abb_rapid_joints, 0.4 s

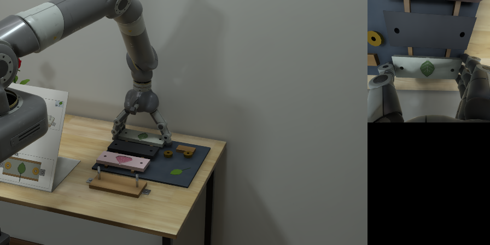R joints 13 74 21 73 -43 45 -95, 699 2 794, 0 2 -100, -19 98 2, 152, tips 0 -94 175, 30 84 178, 0 85 178, -30 85 178. Torso joints 899. Camera -827 -979 1801, 78 42 -47, 48 -88 2
MoveAbsJ [13.2,74.1,20.6,72.7,-42.5,45.1,-94.6], vmax, fine, tool0;
g_MoveTo 152.3;
Set_thumb [0.0,-94.1,174.5];
Set_index [30.3,84.4,177.8];
Set_middle [0.0,84.7,177.7];
Set_ring [-30.3,84.6,177.7];
Set_torso [899.0];

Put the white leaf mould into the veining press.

MoveAbsJ [13.7,71.9,21.0,74.5,-42.3,45.7,-94.9], vmax, fine, tool0;
g_MoveTo 140.5;
Set_thumb [0.0,-71.8,182.6];
Set_index [30.3,73.4,180.5];
Set_middle [0.0,73.2,180.5];
Set_ring [-30.3,73.1,180.5];
